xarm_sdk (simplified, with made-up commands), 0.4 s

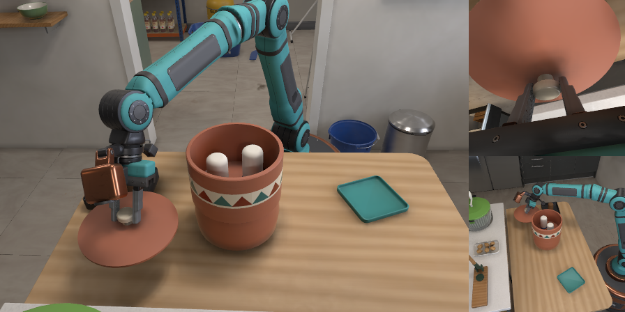R 753 -537 143, 45 -13 -88, 28 96 0, 37. Camera 1308 -346 705, -79 7 -61, 11 99 -3
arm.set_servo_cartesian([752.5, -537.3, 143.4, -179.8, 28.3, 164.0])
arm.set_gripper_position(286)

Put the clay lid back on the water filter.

arm.set_servo_cartesian([749.0, -526.9, 252.9, -180.0, 28.4, 161.3])
arm.set_gripper_position(210)
